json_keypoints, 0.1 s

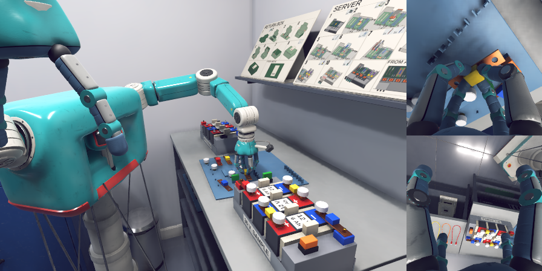R 388 -419 1275, -1 0 -100, 0 100 0, 126, tips 0 -73 123, 72 0 123, 0 72 123, -72 0 123. L 511 220 917, 0 1 -100, 46 -89 0, 17, tips 0 15 123, 15 0 123, 0 -15 123, -14 0 122. Base. Camera 587 -578 1341, -27 91 -32, 96 26 -7
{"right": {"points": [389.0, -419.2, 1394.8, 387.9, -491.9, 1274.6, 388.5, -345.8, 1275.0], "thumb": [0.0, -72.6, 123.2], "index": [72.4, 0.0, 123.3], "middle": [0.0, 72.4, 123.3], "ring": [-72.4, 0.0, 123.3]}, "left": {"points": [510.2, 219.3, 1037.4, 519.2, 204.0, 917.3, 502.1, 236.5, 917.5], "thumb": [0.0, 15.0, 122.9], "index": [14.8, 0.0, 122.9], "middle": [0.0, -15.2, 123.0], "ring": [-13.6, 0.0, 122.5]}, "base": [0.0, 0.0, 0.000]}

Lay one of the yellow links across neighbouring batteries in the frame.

{"right": {"points": [388.4, -418.7, 1395.0, 387.4, -491.5, 1274.9, 388.0, -345.4, 1275.2], "index": [72.3, 0.0, 123.3], "middle": [0.0, 72.3, 123.3], "ring": [-72.3, 0.0, 123.3]}, "left": {"points": [490.6, 251.9, 1059.7, 496.2, 243.2, 939.7, 485.5, 262.5, 939.8], "thumb": [0.0, 1.6, 115.6], "index": [-4.2, 0.0, 112.0], "middle": [0.0, 5.0, 111.5], "ring": [4.6, 0.0, 111.6]}, "base": [0.3, 0.0, 0.000]}
